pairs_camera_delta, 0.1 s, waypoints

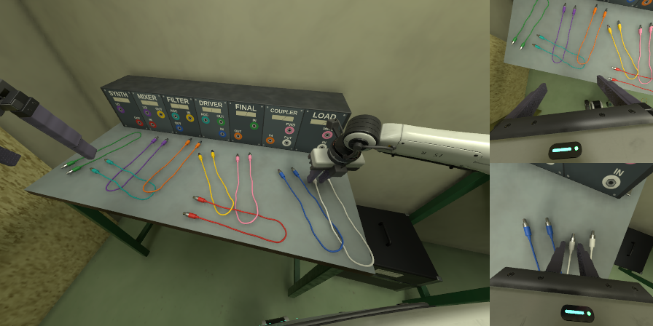R 251 57 579, 1 47 88, 100 2 -1, 30. L -375 -16 313, -4 47 88, 99 -9 9, 128. Base. Head -8 45. Camera 470, 0 -71 -71

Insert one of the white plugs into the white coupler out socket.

R: position x=+0 y=+1 z=+1 rotation rx=+0.0 ry=+0.2 rz=-0.1 | L: position x=+0 y=+0 z=+0 rotation rx=+0.0 ry=+0.0 rz=+0.2
